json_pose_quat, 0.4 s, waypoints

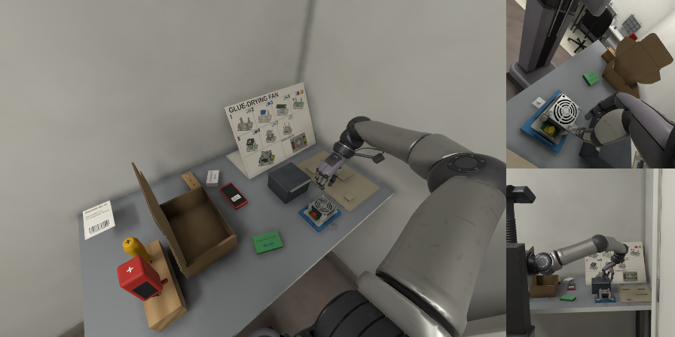R 379 -446 113, -6 -7 -100, -1 100 -7, 8, tips 13 24 105, 13 54 105, 5 36 62, -8 34 55. Base. Head -27 44. Camera 123 -40 595, 64 -33 -70, -46 -89 0
{"arm": {"position": [0.379, -0.446, 0.113], "rotation": [0.032, 0.002, -0.999, 0.037], "gripper": 0.008, "thumb": [0.013, 0.024, 0.105], "index": [0.013, 0.054, 0.105], "middle": [0.005, 0.036, 0.062], "ring": [-0.008, 0.034, 0.055]}, "base": [0.000, 0.000, 0.000], "head": [-0.477, 0.770]}

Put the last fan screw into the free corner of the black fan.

{"arm": {"position": [0.380, -0.445, 0.134], "rotation": [0.033, 0.002, -0.999, 0.037], "gripper": 0.009, "middle": [0.005, 0.037, 0.062]}}
